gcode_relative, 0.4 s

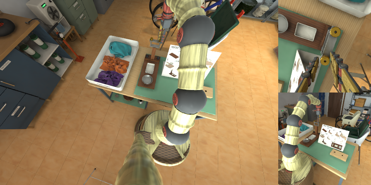R 758 77 1094, 0 0 -100, 98 22 0, 33. Base. Camera 36 198 1672, 36 3 -93, 9 -100 0

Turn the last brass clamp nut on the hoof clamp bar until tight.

G91 G1 X-2.8 Y2.6 Z32.2 A-0.5 B-0.9 C1.5 S32.9
